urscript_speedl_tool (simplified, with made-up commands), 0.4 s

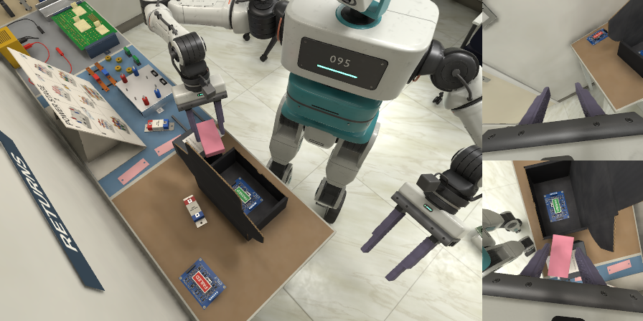R -116 715 501, 7 98 -20, -94 -1 -34, 61. L 269 675 134, -53 68 -50, -44 28 85, 61. Base. Camera 888, -3 87 49, 100 4 0

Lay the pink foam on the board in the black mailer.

right: speedl(in_tool([-0.009, -0.001, 0.007, 0.00, 0.02, 0.00]), a=5)
right: rq_move(134)
left: speedl(in_tool([0.000, 0.000, 0.000, 0.00, 0.00, 0.00]), a=5)
left: rq_move(134)
set_base([0.000, 0.000, 0.000])
